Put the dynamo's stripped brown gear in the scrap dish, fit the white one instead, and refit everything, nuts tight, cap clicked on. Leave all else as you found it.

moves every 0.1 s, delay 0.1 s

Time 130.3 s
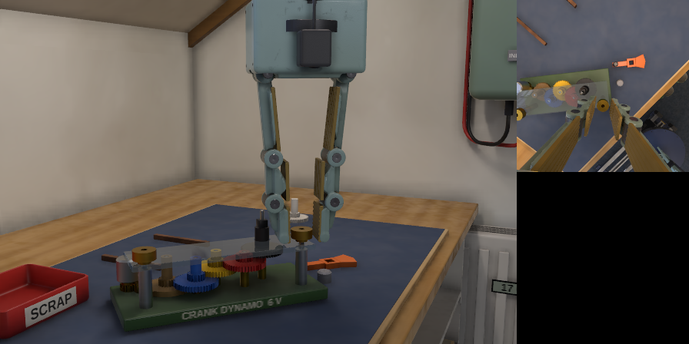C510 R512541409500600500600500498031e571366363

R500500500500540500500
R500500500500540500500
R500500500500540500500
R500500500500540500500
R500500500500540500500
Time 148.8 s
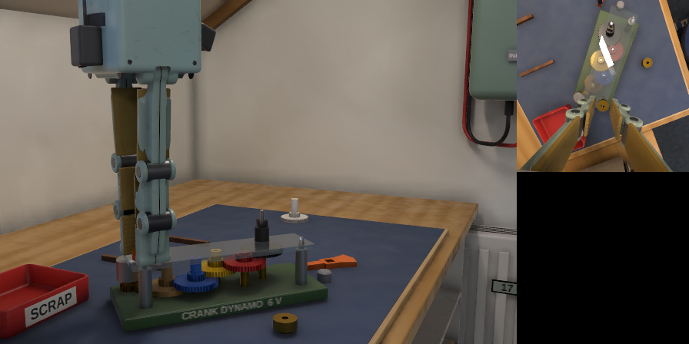C510 R471541392500600500542501409031e550380350

R500500500499540500500
R500500500499540500500
R500500500500540500500
R500500500500540500500
R500500500500540500500
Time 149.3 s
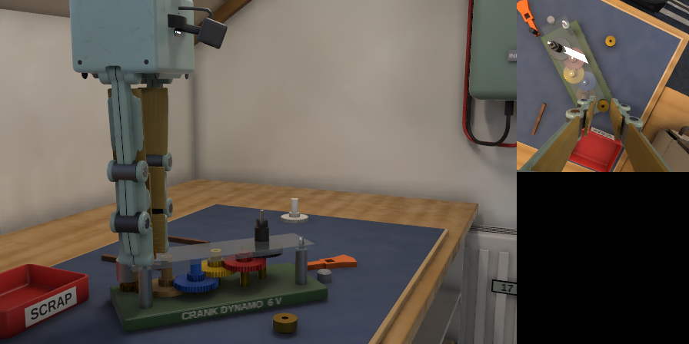C510 R471541392500600500468500405032e550380350

R500500500500540500500
R499500500500540500500
R500499500500540500500
R500500500500540500500
R500500500500540500500
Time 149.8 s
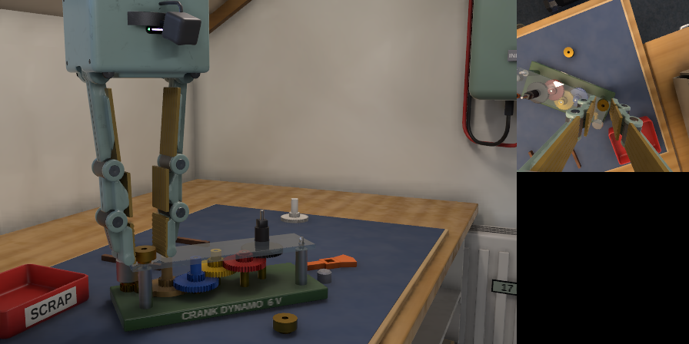C510 R471541392500600500411500454032e550380350

R500500500500540500500
R500500500500540500500
R500500500500540500500
R500500500500540500500
R500500500500540500500
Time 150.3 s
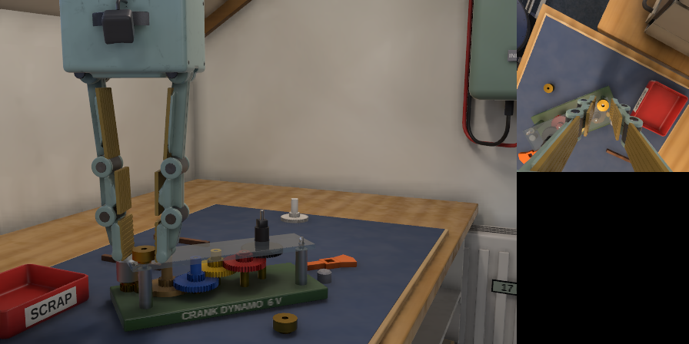C510 R470541392500600500402500520031e550380350

R500500500500540500500
R500500500500540500500
R500500500500540500500
R500500500500540500500
R500500500500540500500
